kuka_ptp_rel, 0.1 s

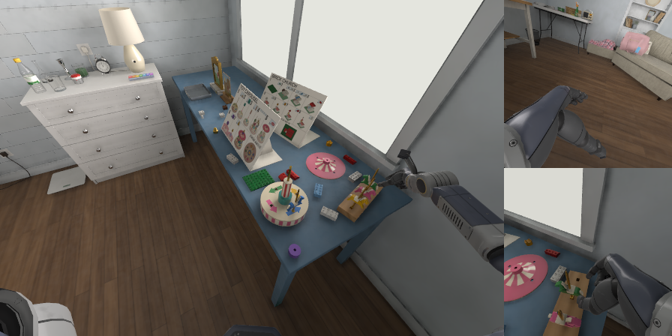R joints 64 68 -89 59 54 -36 68, 642 -486 894, 39 32 -87, 63 -78 0, 24, tips 15 20 124, 15 74 125, 7 43 74, -10 41 66, -21 39 59. L joints -42 -38 2 68 -28 -84 -134, 45 438 629, 37 67 -64, 87 -49 0, 96, tips 15 12 123, 21 -106 124, 4 -106 125, -13 -107 122, -28 -104 102. Torso joints 606. Base. Head 3 45. Camera 112 3 1470, 71 4 -71, 5 -100 0

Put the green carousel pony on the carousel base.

R: PTP_REL {A1 -1.45, A2 -0.97, A3 -0.10, A4 -2.05, A5 -0.57, A6 1.32, A7 0.18}
R: GRIP(18.0)
R: SET_thumb({thumb_x 0.1, thumb_y 1.7, thumb_z 0.0})
R: SET_index({index_x -0.5, index_y -1.7, index_z 0.0})
L: PTP_REL {A1 0.00, A2 0.03, A3 -0.01, A4 -0.06, A5 -0.01, A6 0.03, A7 0.03}
